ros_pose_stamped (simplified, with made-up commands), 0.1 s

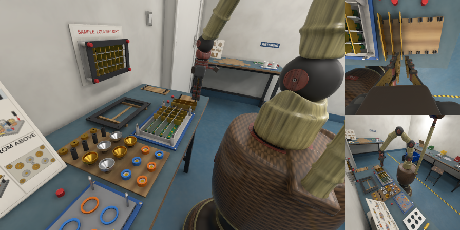R 425 -264 69, 0 1 -100, 24 -97 -1, 13. Base. Camera 149 530 412, 41 -76 -50, -86 -50 7
pose: {position: {x: 0.4250, y: -0.2638, z: 0.0692}, orientation: {x: -0.993, y: -0.119, z: -0.002, w: 0.006}}
gripper: {position: 0.0130}
base: {forward: 0.0000, left: 0.0000, turn_left: 0.000}

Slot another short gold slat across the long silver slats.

pose: {position: {x: 0.4246, y: -0.2637, z: 0.0658}, orientation: {x: -0.993, y: -0.119, z: -0.003, w: 0.003}}
base: {forward: 0.0003, left: 0.0000, turn_left: 0.000}
